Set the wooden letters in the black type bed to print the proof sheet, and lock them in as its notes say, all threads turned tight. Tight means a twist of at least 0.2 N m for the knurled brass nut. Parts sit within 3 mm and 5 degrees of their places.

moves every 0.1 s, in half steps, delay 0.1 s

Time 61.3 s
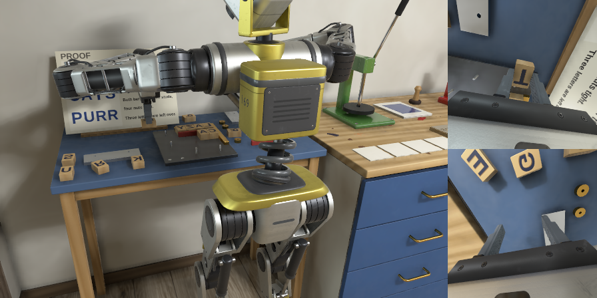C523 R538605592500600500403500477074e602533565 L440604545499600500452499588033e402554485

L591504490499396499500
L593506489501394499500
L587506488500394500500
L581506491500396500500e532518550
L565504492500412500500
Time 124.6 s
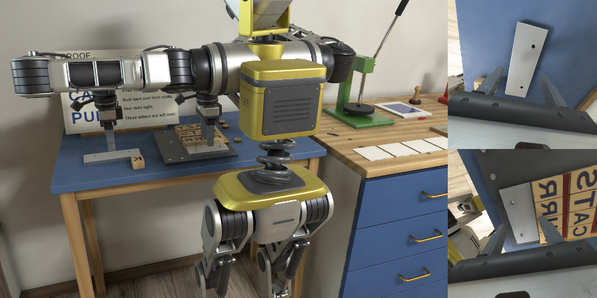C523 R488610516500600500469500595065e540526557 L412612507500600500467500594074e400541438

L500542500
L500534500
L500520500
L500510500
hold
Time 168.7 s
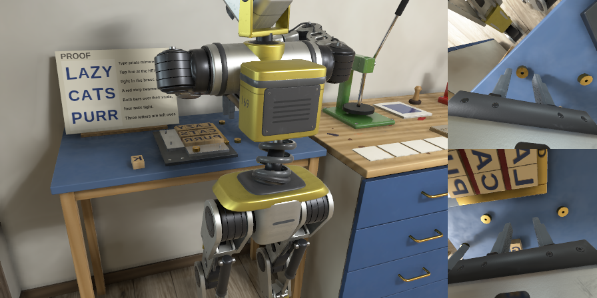C523 R507605566501600500461500592041e576533569 L544618524499600500421499561042e473568530

L500512500
L500504500
hold
hold
L500500500500498500476
hold
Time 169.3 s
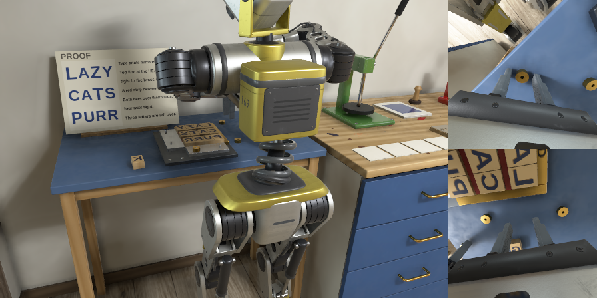C523 R507605566501600500461500592041e576533569 L544621524500600500421500561039e473569530

hold
hold
L500496500
L500484500500500500490
L497466500500498500500
L489446499500490500500
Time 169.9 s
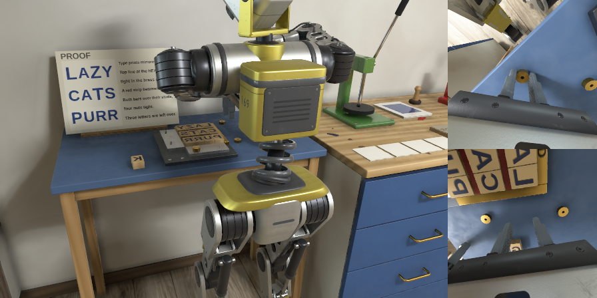C523 R507605566501600500461500592041e576533569 L544618524500600500420500561024e473567531

L472436499500474500500e475466512
L443444500500450500500e446456512
L419460501500432500500e418446508
L398480498499422499500e397466491
L387494498497420500500e384492474
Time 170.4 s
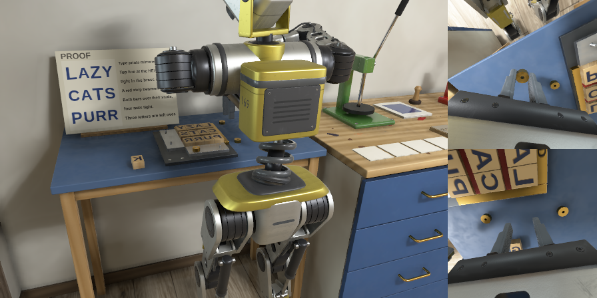C523 R507605566500600500461500592041e576533569 L530605524500600501403500524024e456557532

L383502499499418501500
L383504499499418501500
L383506499499418501500
L383504499499420501500
L384504498499420501500
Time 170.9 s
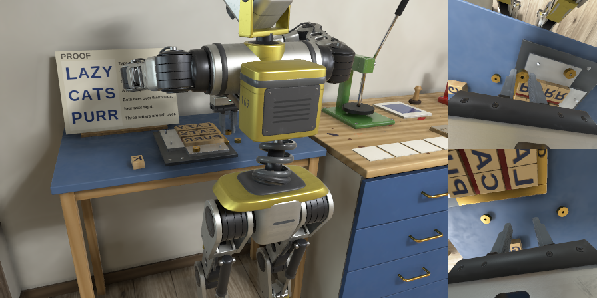C523 R507605566500600500461500592041e576533569 L499605524500600500413500450024e424559516

L384504498500420500500
L383506499501420501500
L385504499500420503500
L394502499499420501500
L411502500500428500500e462478411
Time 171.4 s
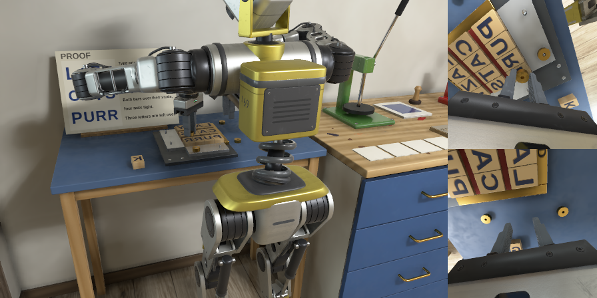C523 R507605566500600500461500592041e576533569 L468606523500600500470500404024e403556486

L438502500500446500500e477480440
L465502500500466500500
hold
L497500500
hold
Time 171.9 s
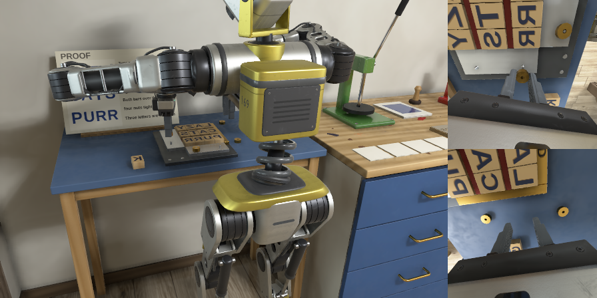C523 R507605566501600500461500592041e576533569 L456607523501600500506500400024e400554477

hold
L503502500
L507506502
L508516500
L506526500
L503526500
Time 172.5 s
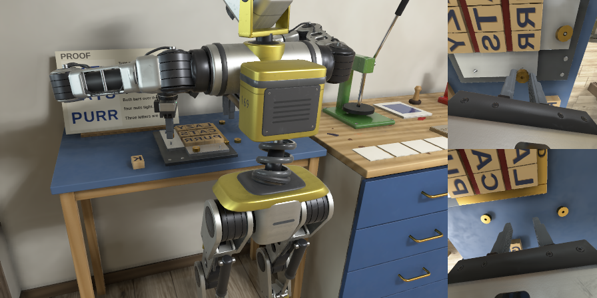C523 R507605566501600500461500592041e576533569 L457610523501600500505500400024e400555478

L500522500
L500516500
L500510500
L500506500
hold
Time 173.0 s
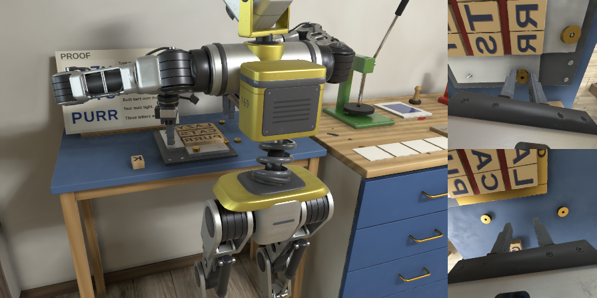C523 R507605566501600500461500592041e576533569 L458614523501600500505500400024e401557478

hold
L500502500500530500500
L500502500500564500500
L500502500500594500500
L500502500501612501500
L500502500501620501500e498488504
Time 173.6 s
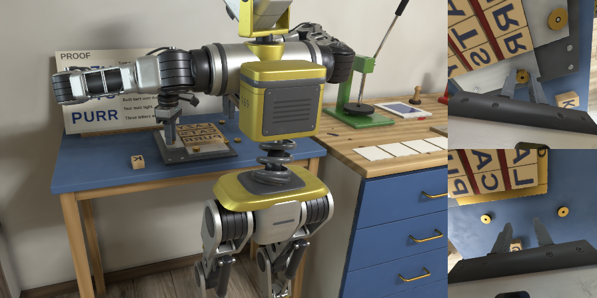C523 R507605566501600500461500592041e576533569 L458614523500600500456500410024e401556479

L500502500500622500500
L500502500500624500500
L500502500500622500500
L500502500500622500500
L500502500500622500500e500490503
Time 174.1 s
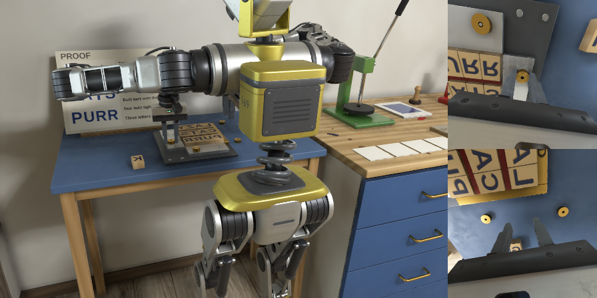C523 R507605566501600500461500592041e576533569 L458614523500600500400500501024e400554479

L500502500500622500500
L500502500500622500500
L500502500500622500500
L500502500500622500500e498486504
L500502500500622500500
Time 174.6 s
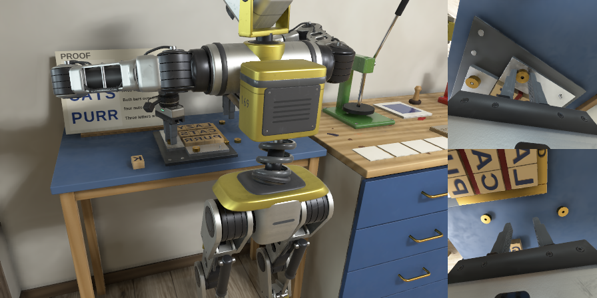C523 R507605566501600500461500592041e576533569 L458614523500600500458500591024e400551480

L500500500500622500500
L500500500500622500500
L500500500500622500500
L500500500500620500500
L500500500500620500500
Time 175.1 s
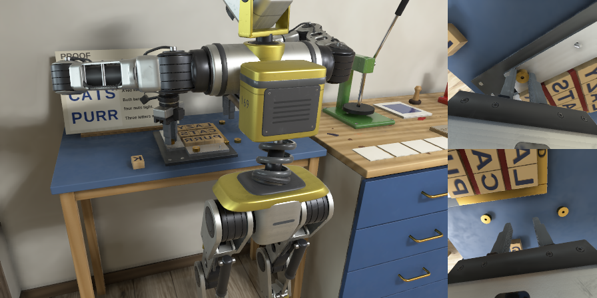C523 R507605566501600500461500592041e576533569 L458614523500600500563500577024e400550481

L500500500501622499500e500490500
L500500500501622499500
L500500500500622500500
L500500500500614500500
L500500500501578499500
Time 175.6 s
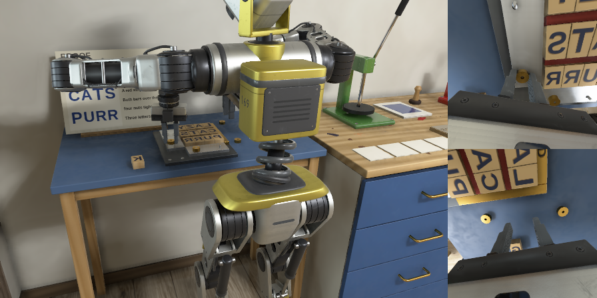C523 R507605566501600500461500592041e576533569 L458614523500600500597500477024e400548481

L500500500501538499500e499490499
L500500500500512500500
hold
hold
L500500500500498500510
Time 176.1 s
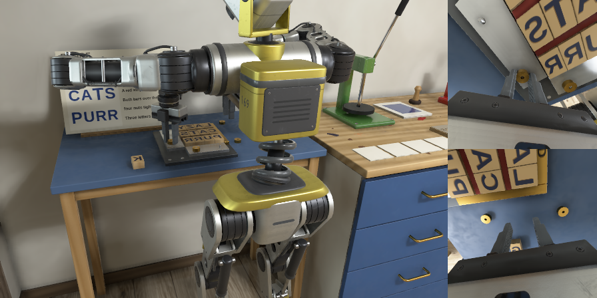C523 R507605566501600500461500592041e576533569 L458614523500600500588500452024e400547481

L500500500500488500500
L500500500500452500500
L500500500500414500500
L500500500500394500500
L500500500500388500500
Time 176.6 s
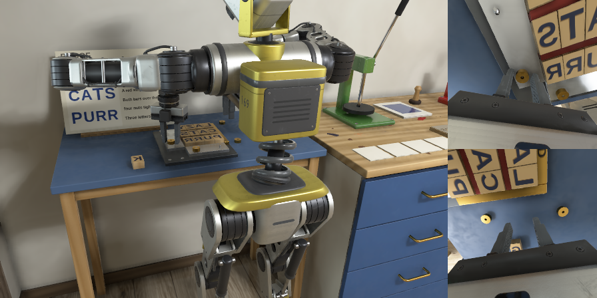C523 R507605566501600500461500592041e576533569 L458614523500600500600500494034e400549481

L500500500500386500500
L500500500500386500500e500502500
L499500499500386500500
L500500500500386500500
L500500500499386499500
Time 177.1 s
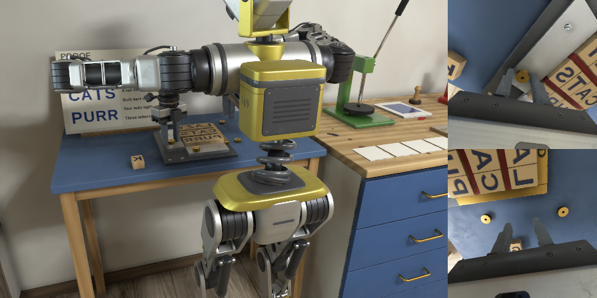C523 R507605566501600500461500592041e576533569 L457614523500600501555500584034e400550480

L500500500500386500500
L500500500500386500500e500502500
L500500500500386500500
L500500500500386500500
L500500500500386500500
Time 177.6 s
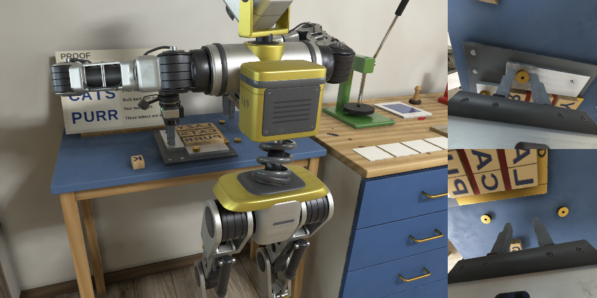C523 R507605566501600500461500592041e576533569 L457614523500600500454500589034e400552480

L500500500500386500500
L500500500500386500500
L500500500499386499500e501504499
L500500500500386500500
L500500500500386500500
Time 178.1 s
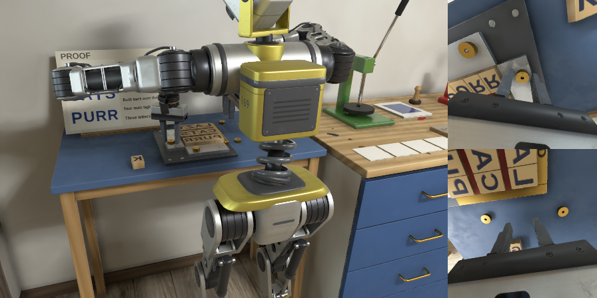C523 R507605566501600500461500592041e576533569 L457614523500600500400500504034e400554479

L501500499500386500500
L500500500500386500500e499502499
L500500500500386500500
L500498500500386500500
L500500500500386500500
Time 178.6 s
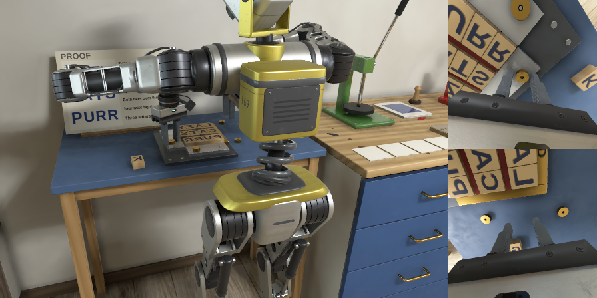C523 R507605566501600500461500592041e576533569 L458614523500600500447500415034e401556479

L500500500500386500500
L500500500500394500500e501504499
L500500500500434500500
L500500500500476500500
hold
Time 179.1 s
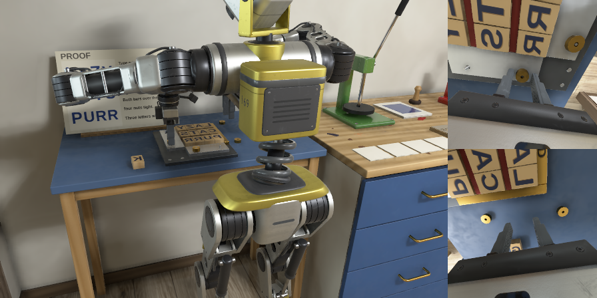C523 R507605566501600500461500592041e576533569 L457614523500600500526500403034e401557478

hold
L500500500500504500484
L500500500500512500500
L500500500500538500500
L500500500500570500500
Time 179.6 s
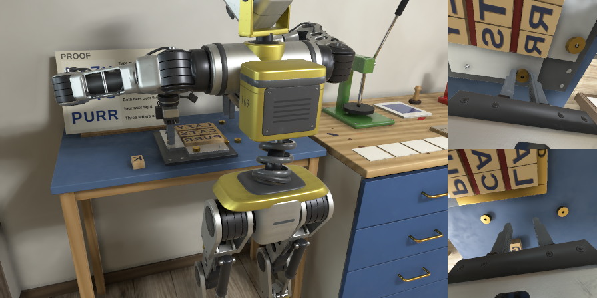C523 R507605566501600500461500592041e576533569 L457614523500600500520500402025e401557479

L500500500500598500500
L501500499500614500490e497488503
L501500499500620500500
L501500499500620500500
L501500499500622500500
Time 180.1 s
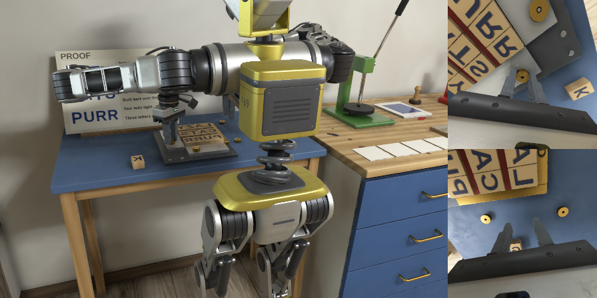C523 R507605566501600500461500592041e576533569 L457614523500600500431500428024e401555479

L501500499500622500500
L501500499499622499500e499490501
L500500497499622499500
L499500499500622500500
L499500499500620500500
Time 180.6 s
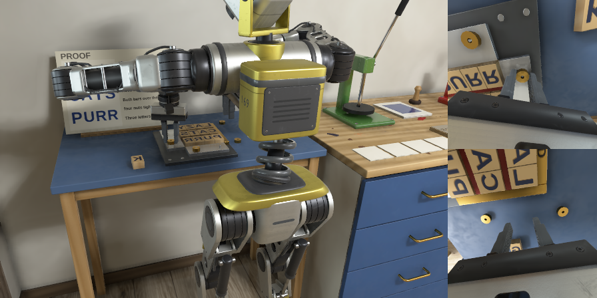C523 R507605566501600500461500592041e576533569 L458614523500600500405500531024e400553480

L499500499500620500500e500488503
L499500499500622500500
L499500499500622500500
L499500499500622500500
L499500499500620500500
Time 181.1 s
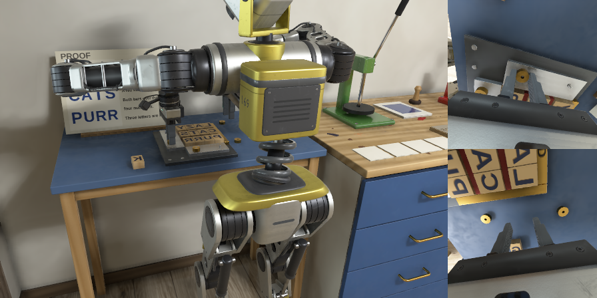C523 R507605566501600500461500592041e576533569 L458614523500600500487500599024e400551480

L499500499500620500500e500488503
L500500500500622500500
L500500500500622500500
L500500500500622500500
L500500500500622500500
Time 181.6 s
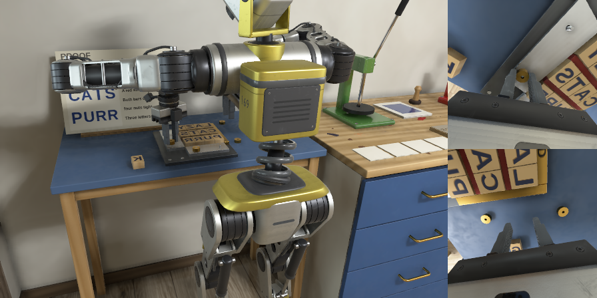C523 R507605566501600500461500592041e576533569 L458614523500600500583500555024e400549481

L500500500500622500500e500490503
L500500500500620500500
L500498500500618500500
L500498500500606500500
L500498500500566500500
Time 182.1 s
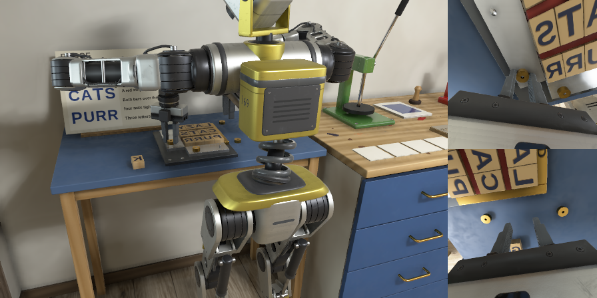C523 R507605566501600500461500592041e576533569 L457614523500600500587500451024e400548481

L500498500500526500500
hold
hold
hold
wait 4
L500496500500496500510
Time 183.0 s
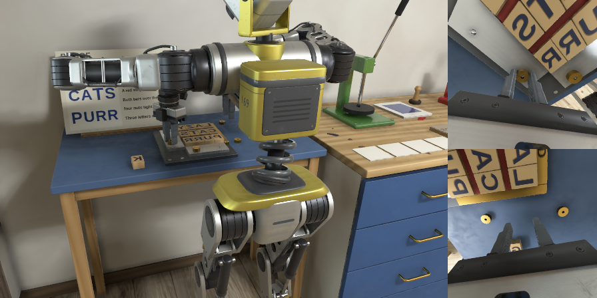C523 R507605566501600500461500592041e576533569 L457614523500600500576500435024e400548481

L500496500500486500500
L500498500500452500500
L500502500500416500500e500502500
L500502500500394500500
L501500499500388500500
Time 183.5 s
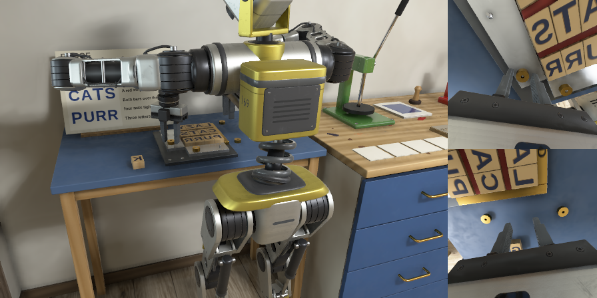C523 R507605566501600500461500592041e576533569 L457614523500600500599500483034e400548481

L500500500500386500500
L500500500500386500500e500500500
L500500500500386500500
L500500500500388500500
L500502500500386500500
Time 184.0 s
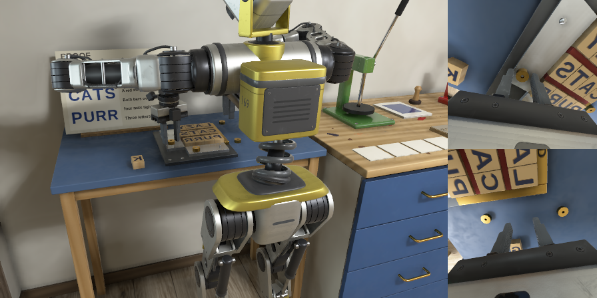C523 R507605566501600500461500592041e576533569 L458614523500600500564500577034e400550480

L499502499500386500500
L500500500500386500500
L500500500500386500500e501502501
L500500500500386500500
L500500500499388499500
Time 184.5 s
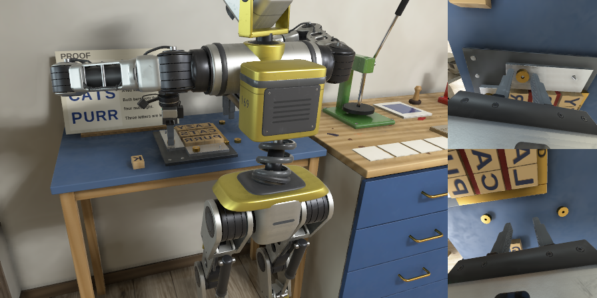C523 R507605566501600500461500592041e576533569 L458614523500600501464499593034e400551480

L500500500499388499500
L500500500500386500500
L500500500500386500500
L500500500500386500500e500502500
L500500500500386500500
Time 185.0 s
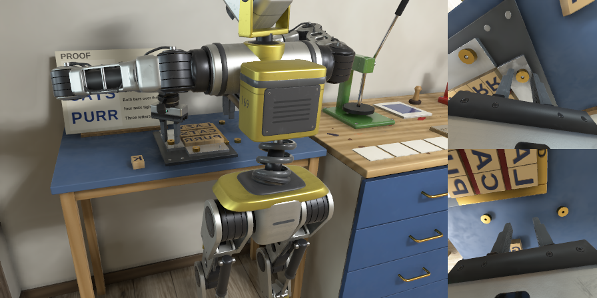C523 R507605566501600500461500592041e576533569 L457614523500600500401500516034e400554479

L500500500500386500500
L500502500500386500500
L500502500500386500500
L500500500500388500500e500500500
L500500500499388499500
